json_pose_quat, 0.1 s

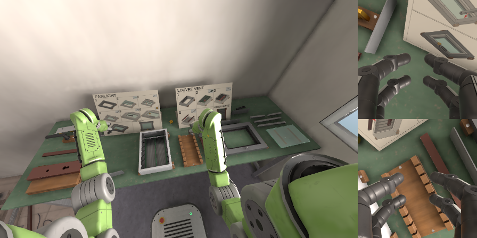R 496 -199 139, 38 -1 -93, -44 -88 -17, 35, tips 18 -26 147, 18 26 147, -18 26 147, -18 -26 147. L 619 369 126, 40 15 -90, 36 -93 1, 18, tips 19 17 146, 18 -17 146, -18 -17 146, -18 17 146. Base. Camera 110 -13 746, 64 -12 -76, -18 -98 0
{"right": {"position": [0.496, -0.199, 0.139], "rotation": [0.044, -0.952, 0.239, -0.187], "gripper": 0.035, "thumb": [0.018, -0.026, 0.147], "index": [0.018, 0.026, 0.147], "middle": [-0.018, 0.026, 0.147], "ring": [-0.018, -0.026, 0.147]}, "left": {"position": [0.619, 0.369, 0.126], "rotation": [0.037, -0.959, -0.179, -0.216], "gripper": 0.018, "thumb": [0.019, 0.017, 0.146], "index": [0.018, -0.017, 0.146], "middle": [-0.018, -0.017, 0.146], "ring": [-0.018, 0.017, 0.146]}, "base": [0.000, 0.000, 0.000]}

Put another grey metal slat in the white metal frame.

{"left": {"position": [0.628, 0.405, 0.121], "rotation": [0.091, -0.967, -0.109, -0.210]}}
